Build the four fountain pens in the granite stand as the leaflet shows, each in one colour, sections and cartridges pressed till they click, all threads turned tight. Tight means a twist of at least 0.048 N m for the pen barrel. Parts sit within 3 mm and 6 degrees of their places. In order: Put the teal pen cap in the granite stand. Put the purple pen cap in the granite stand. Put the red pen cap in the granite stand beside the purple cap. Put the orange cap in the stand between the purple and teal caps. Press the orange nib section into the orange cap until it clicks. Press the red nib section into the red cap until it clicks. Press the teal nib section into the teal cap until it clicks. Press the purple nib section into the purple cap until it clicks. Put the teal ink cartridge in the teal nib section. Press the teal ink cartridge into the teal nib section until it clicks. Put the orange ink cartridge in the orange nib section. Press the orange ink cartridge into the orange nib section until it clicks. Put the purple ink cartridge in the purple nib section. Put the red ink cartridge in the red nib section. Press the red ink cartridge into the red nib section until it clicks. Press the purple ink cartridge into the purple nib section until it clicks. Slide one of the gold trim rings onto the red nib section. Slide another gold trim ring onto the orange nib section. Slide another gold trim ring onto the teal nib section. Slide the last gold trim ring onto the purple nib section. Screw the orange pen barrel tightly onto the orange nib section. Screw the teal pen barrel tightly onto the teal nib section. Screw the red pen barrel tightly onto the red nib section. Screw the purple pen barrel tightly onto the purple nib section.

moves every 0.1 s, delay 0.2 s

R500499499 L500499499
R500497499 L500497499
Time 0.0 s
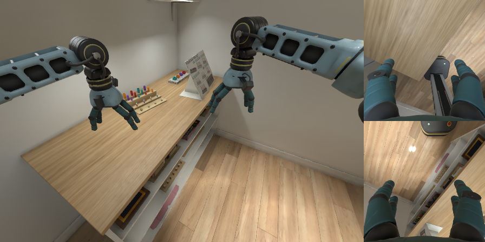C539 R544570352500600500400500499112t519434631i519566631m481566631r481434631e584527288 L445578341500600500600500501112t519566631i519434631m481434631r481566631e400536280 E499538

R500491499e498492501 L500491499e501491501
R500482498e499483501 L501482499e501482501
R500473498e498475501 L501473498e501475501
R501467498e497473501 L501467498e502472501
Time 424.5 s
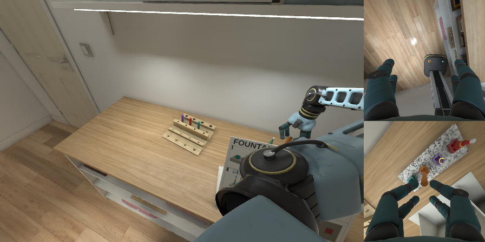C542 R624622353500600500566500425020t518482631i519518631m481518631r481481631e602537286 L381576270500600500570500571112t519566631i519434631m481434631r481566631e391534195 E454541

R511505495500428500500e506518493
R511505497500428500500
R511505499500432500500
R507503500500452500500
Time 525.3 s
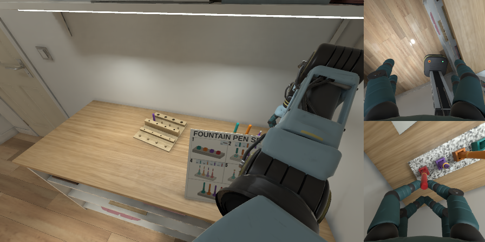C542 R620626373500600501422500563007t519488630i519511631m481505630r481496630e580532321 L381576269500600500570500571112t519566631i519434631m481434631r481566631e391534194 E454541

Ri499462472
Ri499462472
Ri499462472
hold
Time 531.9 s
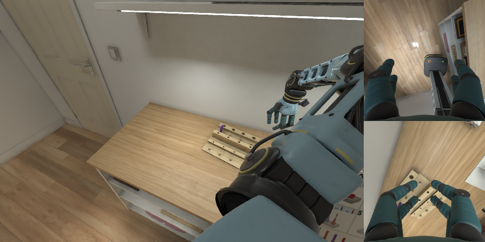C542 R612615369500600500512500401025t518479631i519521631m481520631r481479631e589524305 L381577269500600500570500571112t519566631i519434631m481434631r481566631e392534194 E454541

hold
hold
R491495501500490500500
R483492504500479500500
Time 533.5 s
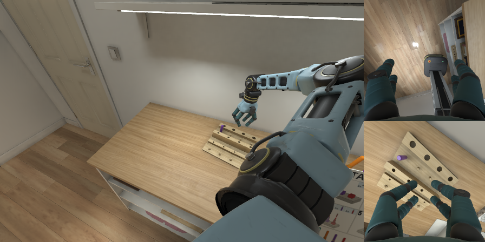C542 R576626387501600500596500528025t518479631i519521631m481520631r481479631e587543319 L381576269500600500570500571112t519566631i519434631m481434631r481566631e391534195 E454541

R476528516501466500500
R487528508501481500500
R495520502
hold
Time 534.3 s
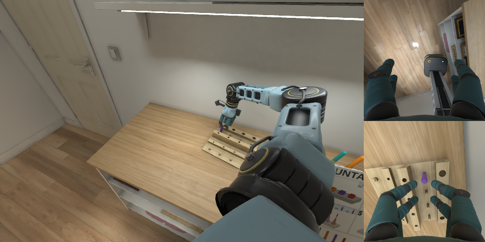C542 R565639395500600500566500575025t518479631i519521631m481520631r481479631e583558325 L381576269500600500570500571112t519566631i519434631m481434631r481566631e391534194 E454541

R501511498
R501515498
R501515497
R501510498
R500505498
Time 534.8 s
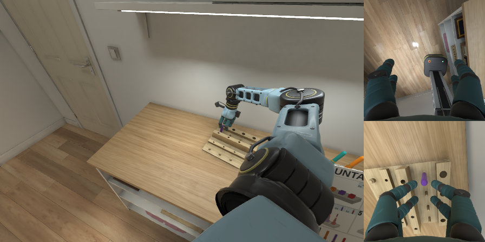C542 R565643395500600500566500575025t518479631i519521631m481520631r481479631e582561326 L381576269500600500570500571112t519566631i519434631m481434631r481566631e391534194 E454541

hold
Rt500504500i500495500m500495500r500504500
hold
Ri500495500
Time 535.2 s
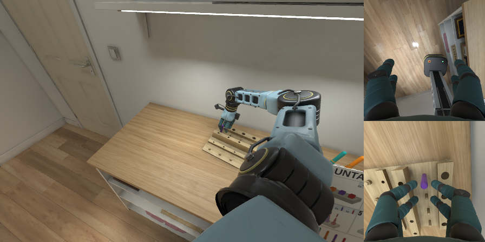C542 R565645395500600500566500575025t518479631i519521631m481520631r481479631e582561326 L381576269500600500570500571112t519566631i519434631m481434631r481566631e391534194 E454541

Rt500504500i500495500m500495500r500504500
Rt500504500i500495500m500495500r500504500
Rt500504500i500495500m500495500
Rt500504500i500495500m500495500r500504500
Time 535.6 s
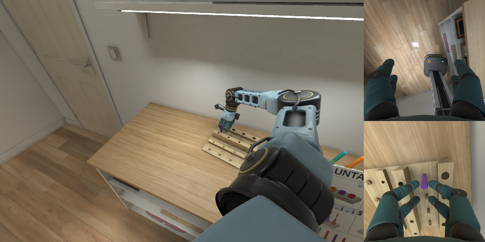C542 R565645395500600500566500575015t518484631i519515631m481515631r481484631e582561326 L381576269500600500570500571112t519566631i519434631m481434631r481566631e391534194 E454541

Rt500499500i500500499m500495500r500504500
Ri500500499m500495500
Rm500495500r500504500
Rm500496500r500504501
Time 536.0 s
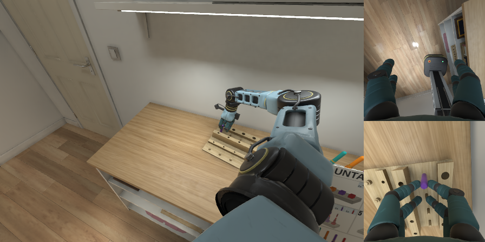C542 R565645395500600500566500575013t518485631i519514631m481509631r481489631e582561326 L381576269500600500570500571112t519566631i519434631m481434631r481566631e391534194 E454541

Rm500497500
Rr500504500
Rt500502500i500498500m500497499r500503499
Rt500505498i500493497m500492496r500507496
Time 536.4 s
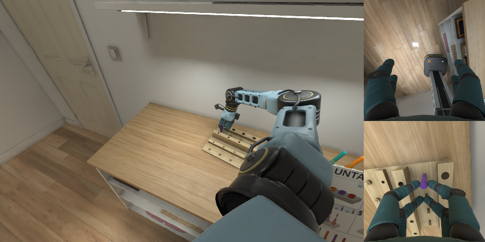C542 R565645395500600500566500575013t518484631i519514631m481506631r481491632e582561326 L381576269500600500570500571112t519566631i519434631m481434631r481566631e391534194 E454541

Rt500507498i500490496m500489495r500510495
hold
Ri500491497
hold
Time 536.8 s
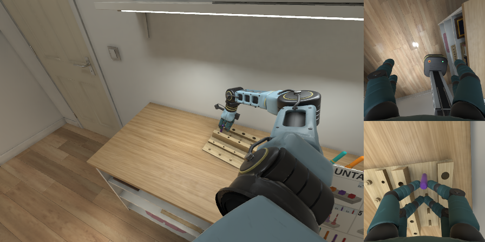C542 R565645395500600500566500575010t518486631i519512630m481504631r481493631e582561326 L381576269500600500570500571112t519566631i519434631m481434631r481566631e391534194 E454541

hold
R500489499
R500479499
R500471498
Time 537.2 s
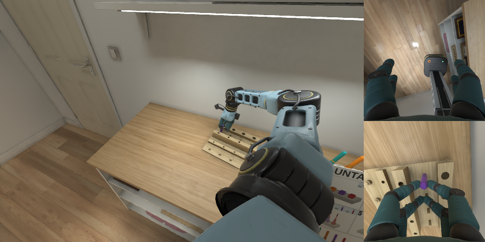C542 R565645395500600500566500575010t518486631i519512631m481504631r481493631e582561326 L381576269500600500570500571112t519566631i519434631m481434631r481566631e391534194 E454541

R501471498
R501480498
R500489499
hold
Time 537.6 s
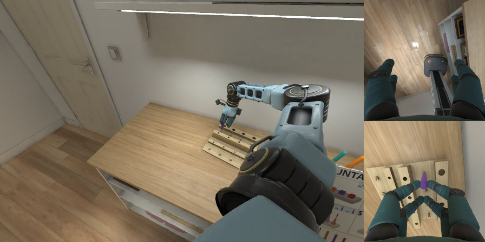C542 R565636395500600500566500575010t518486631i519512631m481504631r481493631e583556325 L381576269500600500570500571112t519566631i519434631m481434631r481566631e391534194 E454541

hold
R500499498
B499500500
B492497497
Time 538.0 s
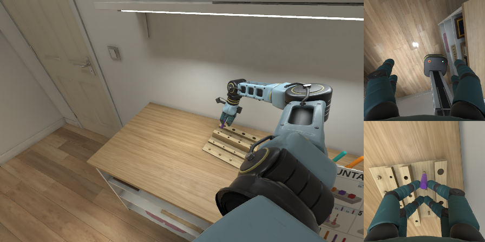C542 R565635395500600500566500575010t518486631i519512631m481504631r481493631e583556324 L381576269500600500570500571112t519566631i519434631m481434631r481566631e391534194 E454541

B478491492
B463486486
B453483483
B449482481
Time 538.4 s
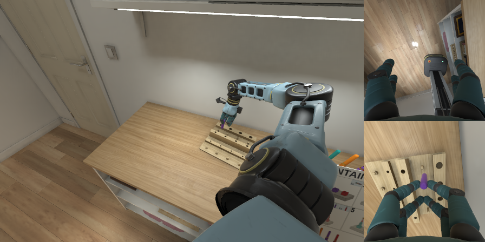C542 R567635394501600500566500575010t518486631i519512631m481504631r481493631e587555323 L383577269501600500570500571112t519566631i519434631m481434631r481566631e394534193 E454541

B452482482
B461485485
B475491491
B489496496
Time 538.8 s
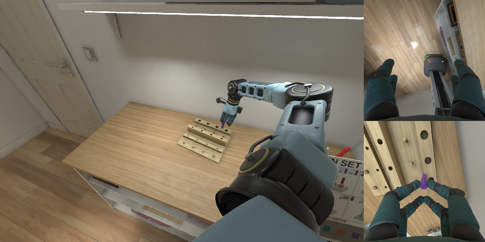C542 R564635396499600500566500575010t518486631i519512631m481504631r481493631e581556325 L381575270499600500570500571112t519566631i519434631m481434631r481566631e389535195 E454541

B491495496
B479490492
B464484486
B454479483
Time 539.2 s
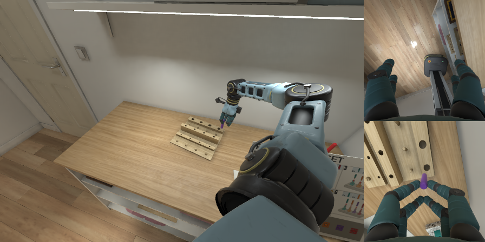C542 R566635395501600500566500575010t518486631i519512631m481504631r481493631e587556323 L382578269501600499570500571112t519566631i519434631m481434631r481566631e395534194 E454541

B451477481
B453478482
B462483486
B476489491
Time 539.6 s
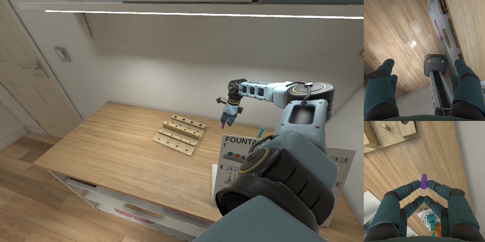C542 R565635396499600501566500575010t518486631i519512631m481504631r481493631e581555325 L381575269499600500570500571112t519566631i519434631m481434631r481566631e389534195 E454541

hold
hold
hold
hold
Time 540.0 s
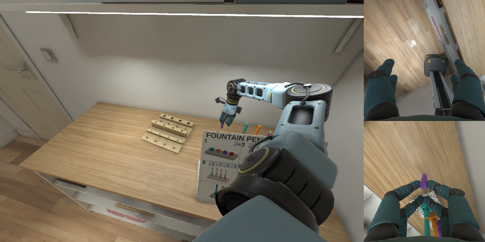C542 R564635395500600500566500575010t518486631i519512631m481504631r481493631e583556325 L381576269500600500570500571112t519566631i519434631m481434631r481566631e390535195 E454541

hold
hold
hold
hold
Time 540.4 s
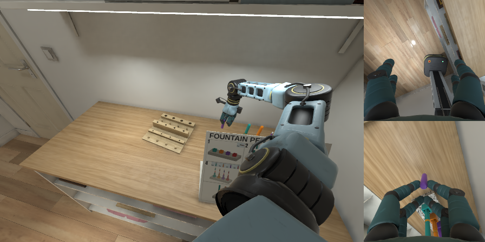C542 R565635395500600500566500575010t518486631i519512631m481504631r481493631e583556324 L382576269500600500570500571112t519566631i519434631m481434631r481566631e391534194 E454541

hold
hold
hold
R501497498
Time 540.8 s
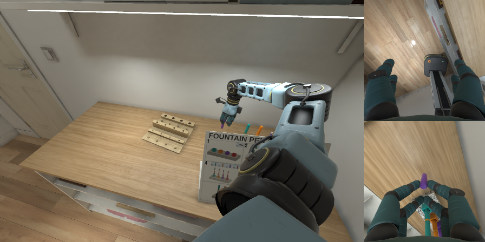C542 R565635395500600500566500575010t518486631i519512631m481504631r481493631e584556324 L381576269500600500570500571112t519566631i519434631m481434631r481566631e392534194 E454541

R503486497
R508473494500499500500
R522464488500498500500
R537462481500497500500
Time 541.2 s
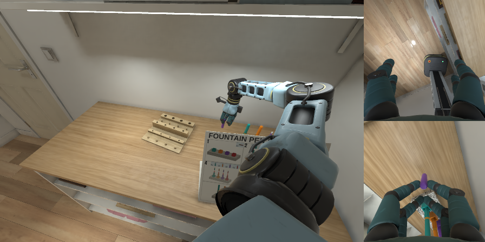C542 R567630394500600500565500576010t518486631i519512631m481504631r481493631e584553323 L381576269500600500570500571112t519566631i519434631m481434631r481566631e391534194 E454541

R550464475500496500500
R557467471500495500500
R560469470500495500500
R561471470499495500500
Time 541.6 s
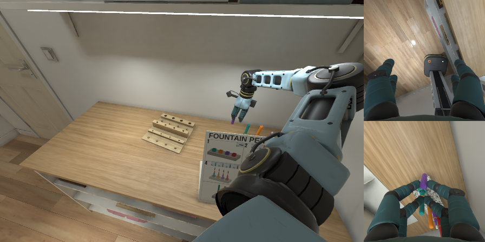C542 R581619388500600501562499578010t518486631i519512631m481504631r481493631e588538315 L381576269500600500570500571112t519566631i519434631m481434631r481566631e391534194 E454541

R561471470499495500500
R561471470499495500500
R560475470500495500500
R556483472500495500500
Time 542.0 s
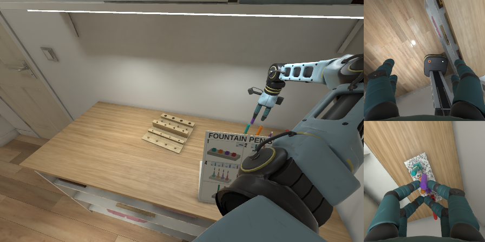C542 R602609378499600501557500582010t518486631i519512631m481504631r481493631e592530305 L381576269500600500570500571112t519566631i519434631m481434631r481566631e391534195 E454541

R544500478500496499500
R531517484499497499500
R517527491
R508529495
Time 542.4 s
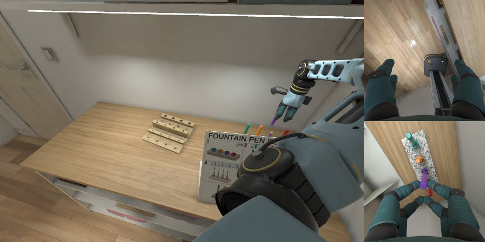C542 R618608370499600501553500585010t518486631i519512631m481504631r481493631e595531300 L381576270500600500570500571112t519566631i519434631m481434631r481566631e391534195 E454541

R502520498
hold
hold
hold
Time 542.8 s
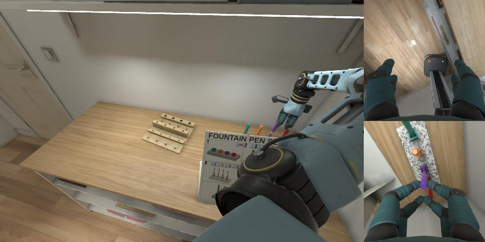C542 R620616369500600500553500585010t518486631i519512631m481504631r481493631e596534301 L381576269500600500570500571112t519566631i519434631m481434631r481566631e391534195 E454541

hold
R500500499
R500501499
R500505498
R500508498
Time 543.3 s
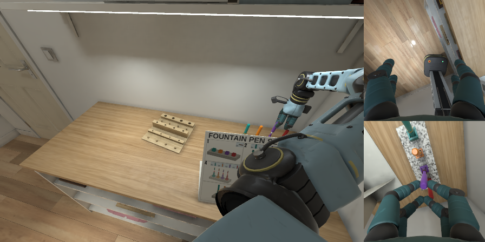C542 R620616369500600500553500585010t518486631i519512631m481504631r481493631e596534301 L381576270500600500570500571112t519566631i519434631m481434631r481566631e391534195 E454541

R500511498
R500512499
R500512499
R500511498500504500500
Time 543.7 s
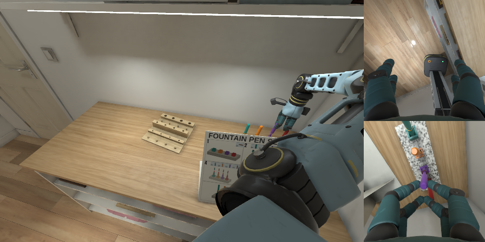C542 R620619369500600500553500585010t518486631i519512631m481504631r481493631e596535302 L381576270500600500570500571112t519566631i519434631m481434631r481566631e391534195 E454541

R498508495500524500500
R495505493500547500500
R491503492500563500500
R490502493500570500500
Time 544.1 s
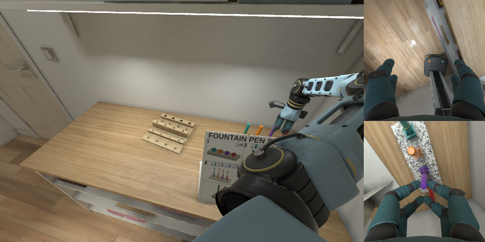C542 R619623368500600500571500570010t518486631i519512631m481504631r481493631e595535303 L381576269500600500570500571112t519566631i519434631m481434631r481566631e391534195 E454541

R488502496500571500500
R489502498500572500500
R489502501500572500500
R489502503500572500500
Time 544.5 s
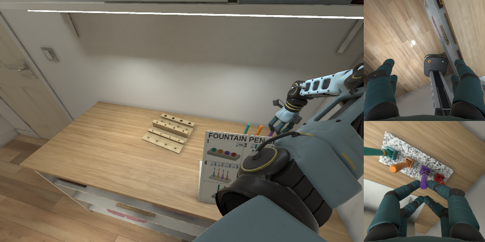C542 R616624367500600500600500504010t518486631i519512631m481504631r481493631e592530305 L381576270500600500570500571112t519566631i519434631m481434631r481566631e391534195 E454541

R491501505500572500500
R492500507500572500500
R494500508500572500500
R496500509500572500500
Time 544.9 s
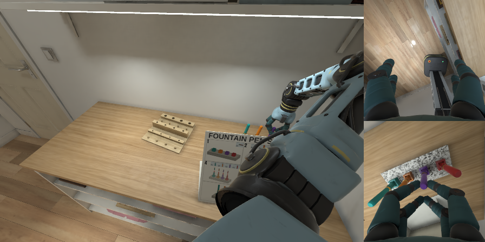C542 R613625369500600500568500427010t518486631i519512631m481504631r481493631e588528310 L381576270500600500570500571112t519566631i519434631m481434631r481566631e391534195 E454541

R499500510500572500500
R501500510500572500500
R504500510500571500500
R506500508500571500500
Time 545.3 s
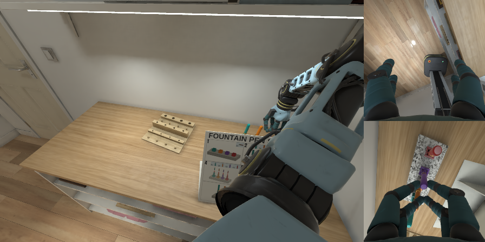C542 R612625372500600500488500401010t518486631i519512631m481504631r481493631e583528316 L381576270500600500570500571112t519566631i519434631m481434631r481566631e391534195 E454541

R508500507500572500500
R510500505500572500500
R510500503500572500500
R511500501501572500500
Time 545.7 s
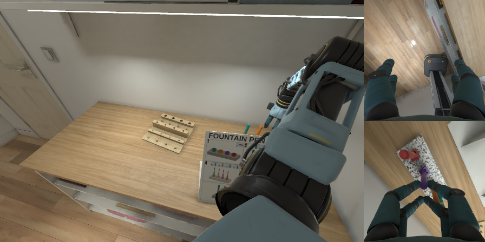C542 R614625375500600499417499444010t518486631i519512631m481504631r481493631e579530321 L381576269500600500570500571112t519566631i519434631m481434631r481566631e391534195 E454541

R511500498501572500500
R512500496500572500500
R511500493500571500500
R509500492500571500500
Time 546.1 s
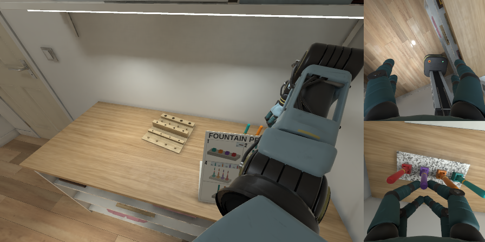C542 R617625376500600500404500527010t518486631i519512631m481504631r481493631e577532324 L381576269500600500570500571112t519566631i519434631m481434631r481566631e391534195 E454541

R507500490500572500500
R505500489500572500500
R503500487500572500500
R501500487500572500500t500504499i500493498m500493497r500507497
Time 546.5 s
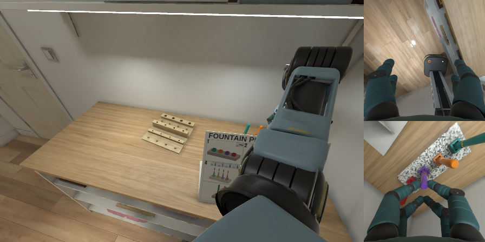C542 R620625374499600500458500591010t518486631i519512631m481504631r481493631e574533326 L381576269500600500570500571112t519566631i519434631m481434631r481566631e391534195 E454541

R498500487500572500500t500501499i500498499m500497499r500502499
R496500489500568500500t500499500i500501500m500501500r500499500
R497500492500548500500t500497500i500503500m500503500r500497500
R498499495500525500500t500495500i500505500m500505500r500495500
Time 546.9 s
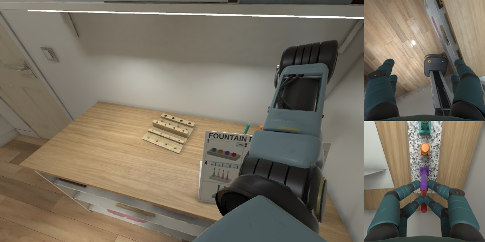C542 R620625370499600500542500591011t518486631i519513631m481505631r481492631e569531328 L381576270500600500570500571112t519566631i519434631m481434631r481566631e391534195 E454541

Rt500493500i500507500m500512500r500491500
R500499498t500496500i500504500
Rt500500501m500509500r500494500
R500499500500496500500t500502500
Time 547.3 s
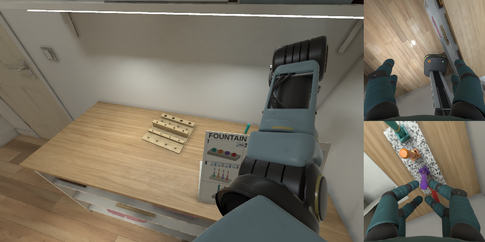C542 R620625368500600500568500573022t518480631i519518631m481512631r481486631e567531329 L381576269500600500570500571112t519566631i519434631m481434631r481566631e391534194 E454541

R502497503500475500500
R504495506500452500500
R504494508500436500500
R503493509500430500500
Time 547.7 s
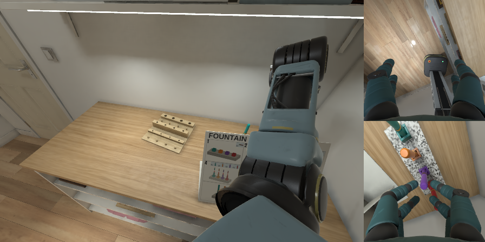C542 R620625369500600500548500587021t518481631i519519631m481518631r481482631e569531328 L381576269500600500570500571112t519566631i519434631m481434631r481566631e391534194 E454541

R500493510501428500500
R497493510501427500500
R494495509501427500500
R493497508500427499500
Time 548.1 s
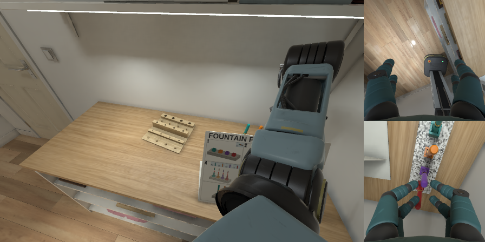C542 R621623373499600500476500597021t518482631i519519631m481518631r481482631e574531325 L381576269500600500570500571112t519566631i519434631m481434631r481566631e391534194 E454541

R491499506500428500500
R490499504500428500500
R489499502500428500500
R489499499501427500500
